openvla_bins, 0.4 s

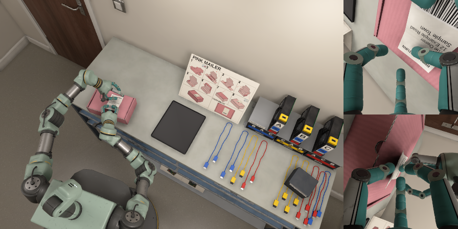R -364 -37 1531, -14 -58 80, 18 -81 -55, 20, tips 0 -20 147, 14 8 146, -15 8 146. L -324 -121 1580, 57 34 75, -66 72 18, 47, tips 0 29 145, 29 -16 147, -29 -17 146. Base. Camera 1492, 0 -41 -91

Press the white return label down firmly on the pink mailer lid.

128 128 128 128 128 128 31 128 129 127 128 128 128 128 128 128 128 128 128 128 128 128 103 128 131 128 128 128 128 128 128 128 128 128 128
